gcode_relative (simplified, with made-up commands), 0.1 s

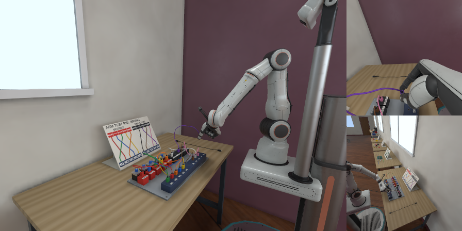R 491 -11 184, 65 -14 -74, -18 -98 3, 0, tips 12 50 176, 24 75 179, 9 64 89, -14 61 79, -31 60 72. Base. Camera 69 1027 533, 52 -83 -19, -85 -53 2

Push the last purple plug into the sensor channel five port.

G91 G1 X-2.9 Y0.3 Z-23.2 A0.2 B-0.3 C-0.3 S0.0
